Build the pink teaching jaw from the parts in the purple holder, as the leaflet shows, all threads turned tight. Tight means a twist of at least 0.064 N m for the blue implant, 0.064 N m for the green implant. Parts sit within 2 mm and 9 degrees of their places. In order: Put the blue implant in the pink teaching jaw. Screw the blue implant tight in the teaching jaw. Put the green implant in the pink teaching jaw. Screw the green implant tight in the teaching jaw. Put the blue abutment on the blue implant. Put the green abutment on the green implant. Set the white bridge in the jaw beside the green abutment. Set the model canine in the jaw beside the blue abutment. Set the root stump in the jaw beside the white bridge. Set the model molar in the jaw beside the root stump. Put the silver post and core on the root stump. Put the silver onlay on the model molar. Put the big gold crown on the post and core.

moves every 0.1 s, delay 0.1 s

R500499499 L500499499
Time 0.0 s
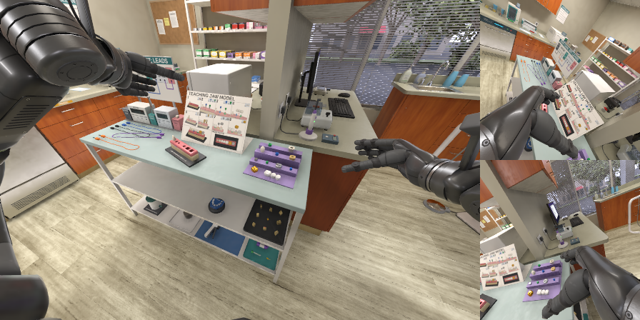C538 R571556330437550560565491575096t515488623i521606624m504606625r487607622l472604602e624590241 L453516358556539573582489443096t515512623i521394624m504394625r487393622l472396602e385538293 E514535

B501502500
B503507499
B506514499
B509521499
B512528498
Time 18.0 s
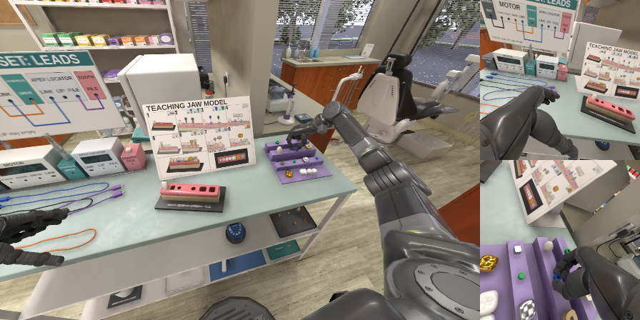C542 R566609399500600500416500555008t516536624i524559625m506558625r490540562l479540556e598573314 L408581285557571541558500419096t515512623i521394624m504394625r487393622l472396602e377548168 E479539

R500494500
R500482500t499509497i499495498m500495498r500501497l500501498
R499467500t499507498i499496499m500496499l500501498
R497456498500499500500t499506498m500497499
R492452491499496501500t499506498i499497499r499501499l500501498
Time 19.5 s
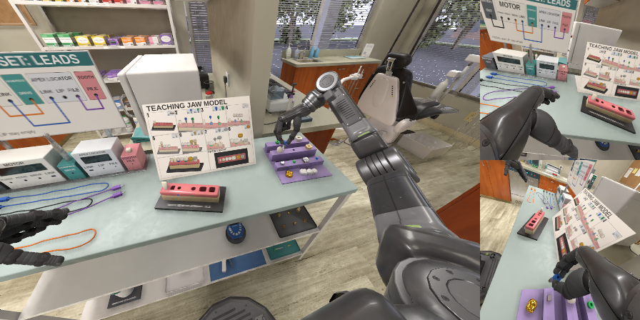C542 R543583374495595470401500517009t515535624i523559625m506558625r490543557l478542551e591566320 L408581285557571541558500419096t515512623i521394624m504394625r487393622l472396602e377548168 E479539

R465501470485484501500t499505499r500499501l501499501e484495509
R462499471487483500500m500497499e483490510
R458500470490482499500t500507498i499497499m500496498e478493511
R453499471494481500500r500500499e474494511
R449499471497480500500t500506498m500497498e468494512
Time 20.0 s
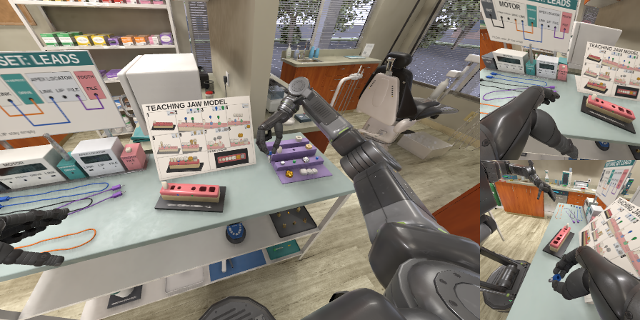C542 R526583358506586450401500488010t515534624i524558625m506559625r490542558l478541552e582565325 L408581285557571541558500419096t515512623i521394624m504394625r487393622l472396602e377548168 E479539

R447499474501479501500m500497499e463495512
R447499476504480502500e463491511
R450499480507481503500t500508498m500496499l500501500e463490509
R453498483510483505500r500501499e466492506
R456498486511484507500l500501499e468495504
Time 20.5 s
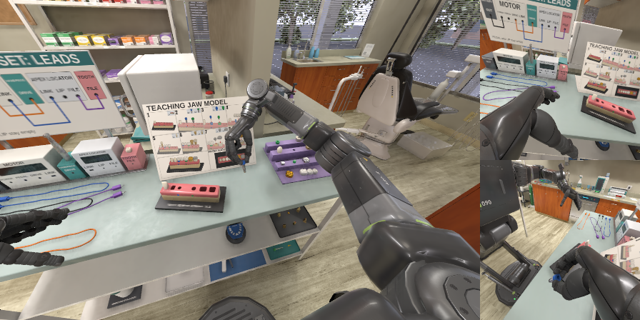C542 R501583346521588457410500456009t515534624i523558625m506558625r490542557l478541552e566561330 L408581285557571541558500419096t515512623i521394624m504394625r487393622l472396602e378548168 E479539

R457499489512485509500t500506498
R457499490512484509500
R457498492512484510500t499505499m500497499r500500501l501500501
R456498492511485510500l501499501
R457499493510485511500
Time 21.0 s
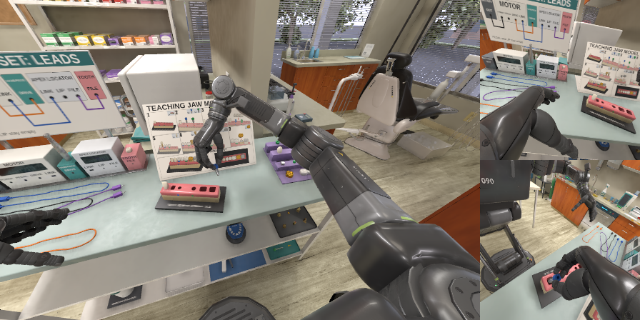C542 R480583341518596480426500433009t515534624i523559625m506558625r490543556l478542551e549559331 L408581285557571541558500419096t515512623i521394624m504394625r487393622l472396602e378548168 E479539

R457499492509485511500
R459499493509485511500t500504499i500498500m500498499r500499501l500500501e467493495
R462502493507486509500t500503499i500499500e468493493
R468508494505488507500m500499499r500499502l500499502
R475515496502491504500t500502499r500499503l500499502
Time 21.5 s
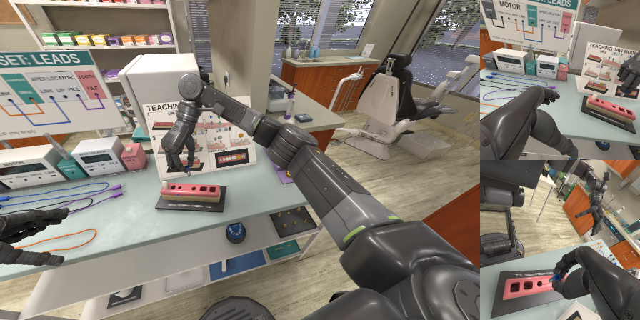C542 R458583339504600498445500417010t515534625i524559625m506559625r490542558l478541553e532556329 L408581285557571541558500419096t515512623i521394624m504394625r487393622l472396602e378548168 E479539

R483522498501494502500i500500499r500499503l501499503
R490525499500496501500i500499499r500499503
R496524499t500504499i499498499m500498499r500500501
R500517500t501506498i499497499m500497499r500500499l500500499
Rt501508498i499496499m500496499r500501498
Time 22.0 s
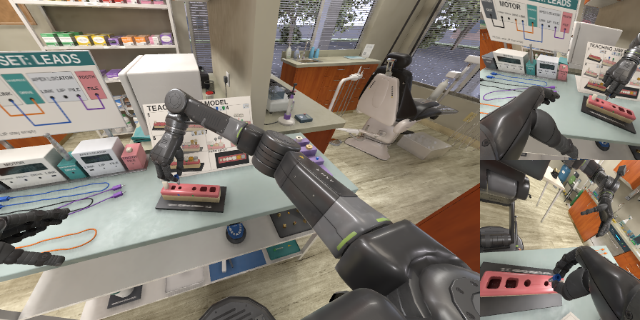C542 R450593338500600499453500412011t515534624i524559625m506559625r490541562l479540556e524560326 L408581285557571541558500419096t515512623i521394624m504394625r487393622l472396602e378548168 E479539

Rt501508498r500500497l500500498
R501499499t500508498m500496498l500501498
Ri499496499r499501497l500501498
Rl500501498
Rt499506498m500497499l500501498
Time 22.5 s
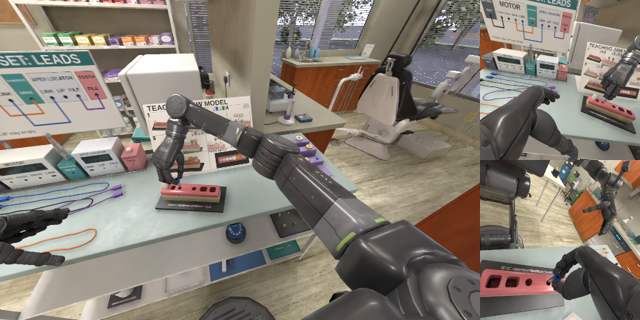C542 R450596337500600500453500412009t516535624i524559625m506558625r490541558l478541553e524561326 L408581285557571541558500419096t515512623i521394624m504394625r487393622l472396602e378548168 E479539

R503499500r500501499
hold
R503499500i500497499l501500500
hold
hold
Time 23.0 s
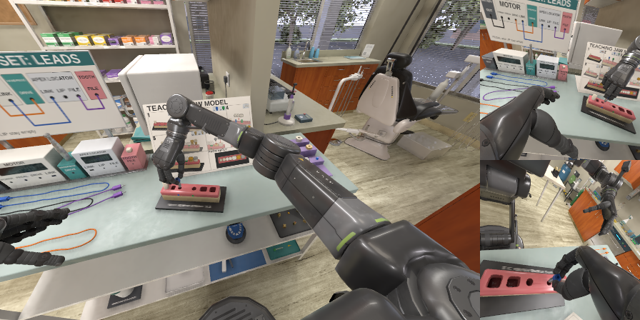C542 R450596337500600500453500412009t515535624i523558625m506558625r490543557l478542551e525561326 L408581285557571541558500419096t515512623i521394624m504394625r487393622l472396602e378548168 E479539

hold
R500499501
R499500502
R499500502
R499501501
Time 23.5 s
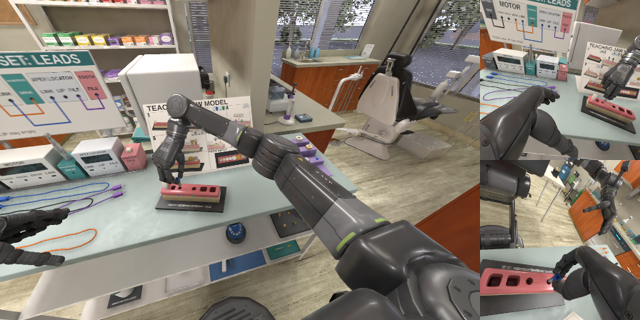C542 R450596338500600499453499412009t515535624i524558625m506558625r490543557l479542551e524561326 L408581285557571541558500419096t515512623i521394624m504394625r487393622l472396602e378548168 E479539

R500504501
R501508500
R501511500
R501512500
R501511500
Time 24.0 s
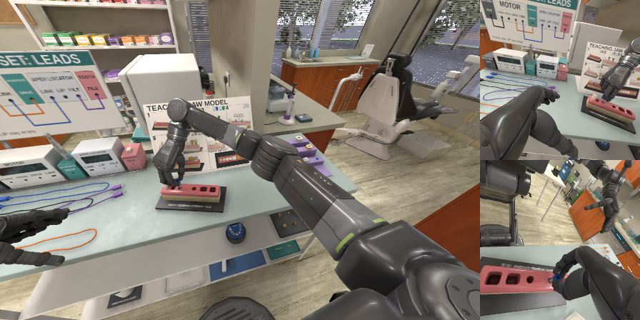C542 R449600338500600499453500412009t515535624i524558625m506558625r490543557l479542551e523562326 L408581285557571541558500419096t515512623i521394624m504394625r487393622l472396602e378548168 E479539

R501509500
R501505500
hold
hold
Rt500505499i499496499l500500501
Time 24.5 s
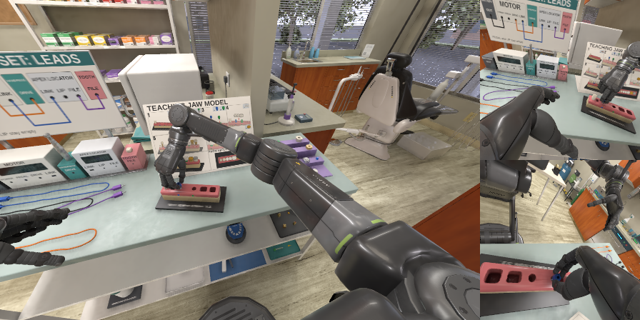C542 R449603338500600499453500412009t515535624i524558625m506558625r490543557l479542551e523564325 L408581285557571541558500419096t515512623i521394624m504394625r487393622l472396602e378548168 E479539

hold
R502499500501511500500e514502505
R502500500501532500500
R502500500500550500500i499497499
R502499500500558501500r500499501
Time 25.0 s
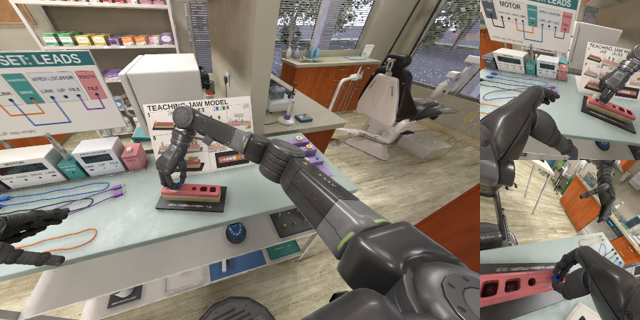C542 R449603338501600501433501426009t515535624i524558625m506558625r490543557l478542552e529566327 L408581285558571541558500419096t515512623i521394624m504394625r487393622l472396602e378548168 E479539

R502499501500558501500t500504499m500497499e547504506
R501499500500555501500t500503499i499497499m500497499l501499501
R501499500500554501500i499497499m500498499r500500501e523500502
R501499501500554501500t500502499r500500502l500499502
R501499501500554501500t500503499
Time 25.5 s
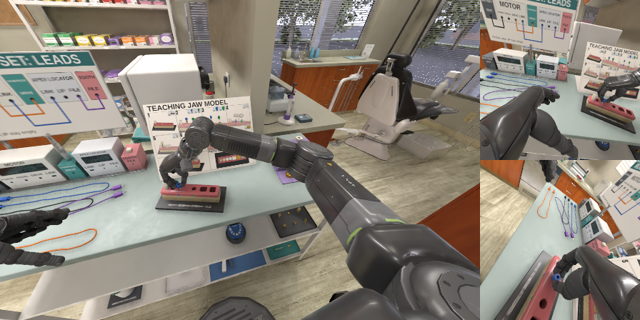C542 R449603338501600500401501510010t515535624i524559625m506559625r490542558l479541553e549569330 L408581285558571541558500419096t515512623i521394624m504394625r487393622l472396602e378548168 E479539

R501499501500555501500t500504499m500497499l500500501
R501499501500558500500t500506498i499495498m500496498r500500499l501500499
R501499501501558500500t500507498r500500498l501501498
R501498501501559500500r500501497
R501499501501559500500t500508498i499495498l500501498e450491491
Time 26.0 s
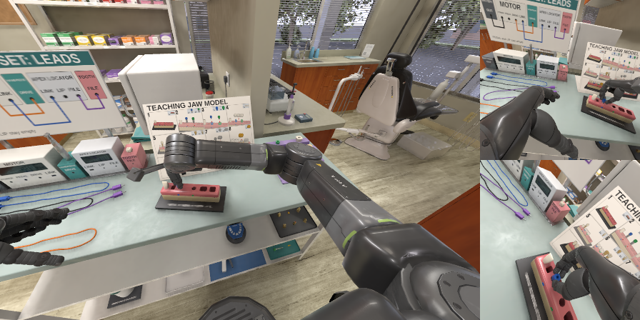C542 R449603338500600500449500586009t515534624i524559625m507558625r490542558l479541553e542569329 L408581285557571541558500419096t515512623i521394624m504394625r487393622l472396602e378548168 E479539

R501499501500558500500t501509497i499495498e451473492
R501498501500558499500r500501499e451458491
R502499501500558499500t501510497e453456487
R502498501500559499500e453460481
R502498501501559500500t501512497i499495499m499497499e455467477
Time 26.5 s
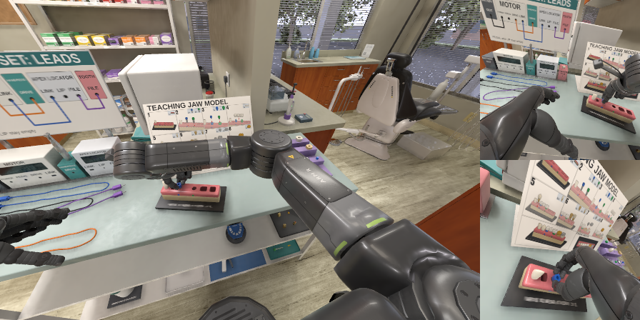C542 R449604338500600500542500591009t515534624i524558624m507557624r490543556l478542551e520558325 L408581285557571541558500419096t515512623i521394624m504394625r487393622l472396602e378548168 E479539

R502498501500558500500e456471473
R502498501500554500500t501509498i499497499e460477471
R502497501499536501500t501503499i500499499m501500499
R502498501t501500500i500501500m501501500
R502499501499503501500t501499500i500502500m501502500
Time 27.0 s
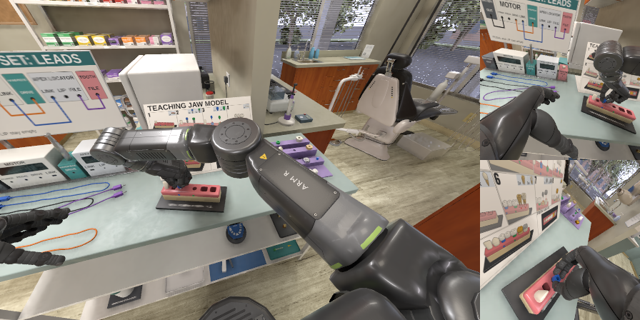C542 R450603338500600500594500533010t514533625i524557624m506558624r490543556l478542551e502546314 L408581285558571541558500419096t515512623i521394624m504394625r487393622l472396602e378548168 E479539

Rt501499499i500503500m500502500
Rt501499499i500504500m500503500
Rt501499499m500503500
hold
R501500499500495500500
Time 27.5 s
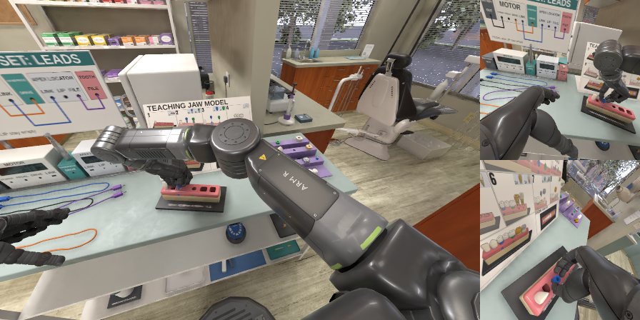C542 R449603339500600500595500533017t514530624i524561625m507561624r490543556l478542551e501546313 L408581285557571541558500419096t515512623i521394624m504394625r487393622l472396602e378548168 E479539

R502500499500476500500m500502500r500498502l500499501
R502500500500456500500i500501500r500499504l501497503e526493519
R502499500500445500500i500502501m500502501r500498506l500498505e536498524
R501499500500442500500r500499504l500499503
R501499500500442501500l500500502
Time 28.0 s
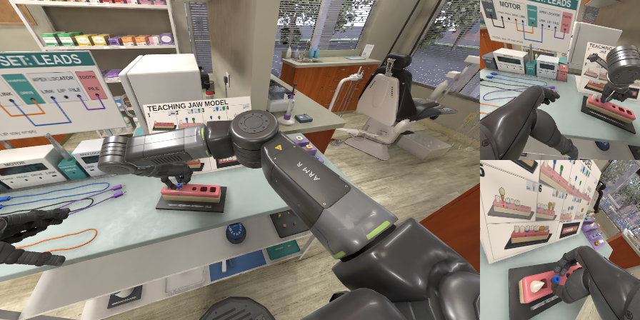C542 R449604339500600500562500579020t515529624i524563625m507564625r490541561l479539555e510544320 L408581285558571541558500419096t515512623i521394624m504394625r487393622l472396602e378548168 E479539

R501499500500442500500r500500502l501500502e546498520
R501499499500442500500
R501499499500441500500r500500502
R501499500499443501500r500500502l500500502
R501499500499443500500e545501508
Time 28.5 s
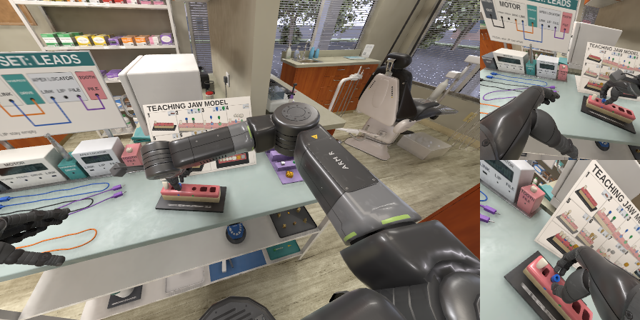C542 R449604338500600500469500595020t515529624i524564626m507564625r490541564l479539557e532543329 L408581285558571541558500419096t515512623i521394624m504394625r487393622l472396602e378548168 E479539

R501500500499445500500r500499501
R501499500500448501500r500499501l500500501
R501500501499452501500
R501499502499456501500
R501499502499459501500
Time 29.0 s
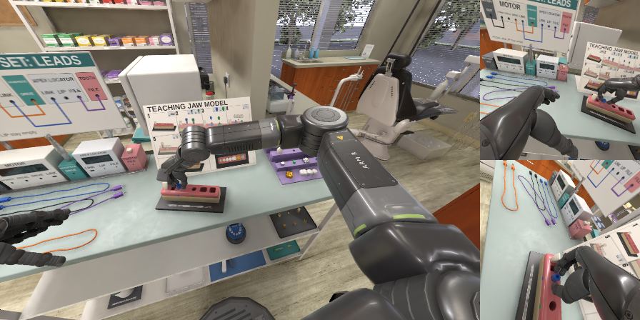C542 R449604338501600500407501537020t515529624i524564626m507564625r490540566l479539559e549546332 L408582285558571541558500419096t515512623i521394624m504394625r487393622l472396602e378548168 E479539

R501500501499459501500
R500499500500457501500e490529500
R500499500500454500500e479534498
R501500499500450500500
R500500498499446500500m500504501
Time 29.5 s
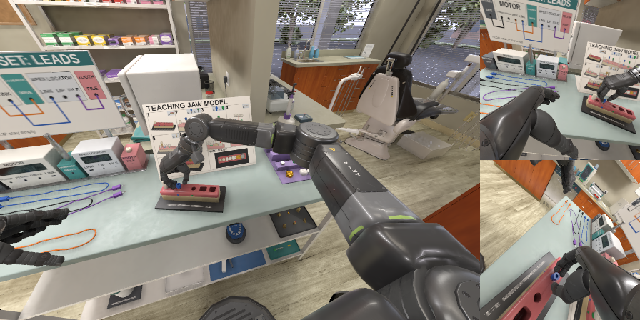C542 R449603339500600500405500467019t515529624i524564626m507561625r490540566l479539560e547556331 L408581285557571541558500419096t515512623i521394624m504394625r487393622l472396602e377548168 E479539

R500500499500443500500
R501499499500448500500m500501500
R502499499500466500500
hold
hold
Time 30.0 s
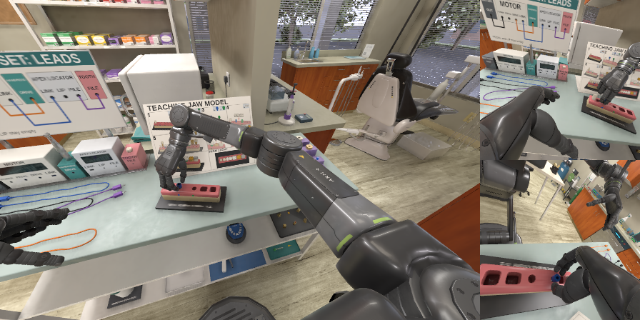C542 R449603338499600499453499412021t515529624i524564626m507565625r490540566l479539560e526560327 L408581285558571541558500419096t515512623i521394624m504394625r487393622l472396602e378548168 E479539

hold
hold
R501499501
hold
Rt500504501i500494500m500495500
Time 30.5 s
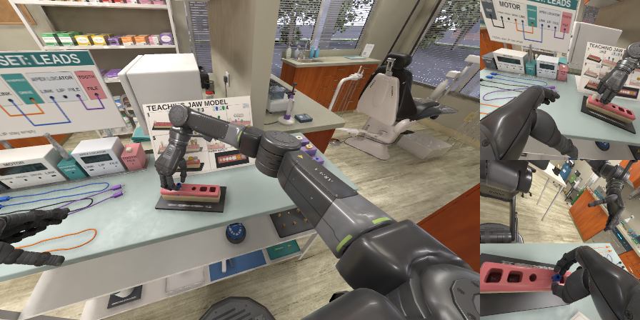C542 R449603338500600500453500412021t515529624i524564626m507565625r490540566l479539560e525559327 L408581285557571541558500419096t515512623i521394624m504394625r487393622l472396602e378548168 E479539

hold
Rt500504500m500495500
Rm500499499
Rt501507497i499495498m499496498r500500499l500500499
Rt501510496i499494497m499495497r500500497l501500497
R501500500500512500500t501509497e515500504
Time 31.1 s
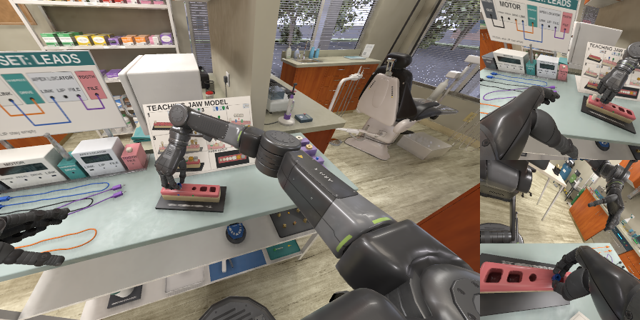C542 R449603338500600500453500412010t515535624i524559626m506561625r490540565l479539559e525559327 L408581285557571541558500419096t515512623i521394624m504394625r487393622l472396602e378548168 E479539

R501500501500532500500t501511497i499493498m500494498r500500497
R502499500500549500500t501513495i498492497m500493497r500500497l501500497
R502499500500555500500t502517494i498489497m500492497e554497510
R501499500500554501500t502518493i497488495m499490495r500500497
R501499501500550501500t502517493r499500497l500500498
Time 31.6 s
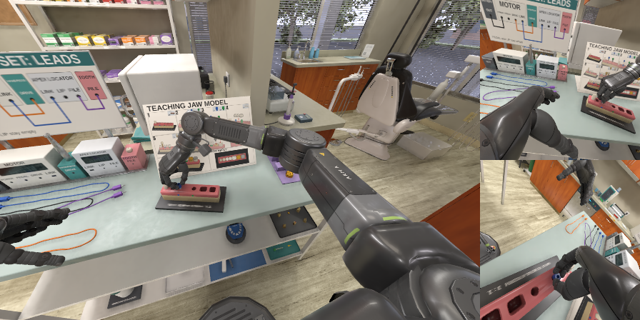C542 R449604339501600500410501456007t515537623i524559625m506560625r491540561l480539555e541560331 L408581285558571541558500419096t515512623i521394624m504394625r487393622l472396602e378548168 E479539

R500499501500548501500t501514495i497489496m500491496l500500498
R501499501500546501500i498490496m500493497r500501498l500501498
R501499502500545501500t500514495r500501498
R501499502500544501500t500513495m500494497l500501499
R501499502500547500500i498491497r499501499l500501499
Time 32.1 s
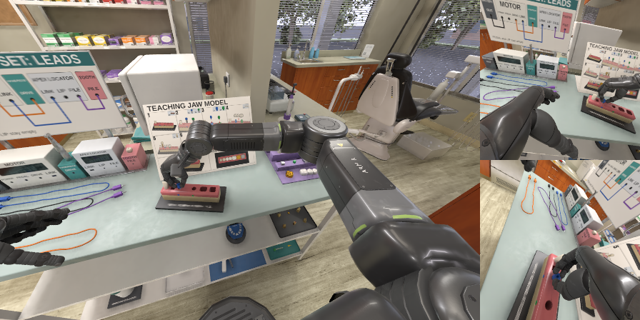C542 R449604338500600499405500531007t516537623i524558625m506558624r490540558l479540552e552552332 L408581285558571541558500419096t515512623i521394624m504394625r487393622l472396602e378548168 E479539

R501499502501551500500t500512496i498492497m500495498
R501499502501555500500r500502499l500501499
R501499503501558500500
R501499503500559499500
R502499503500559499500m500497498e446502487
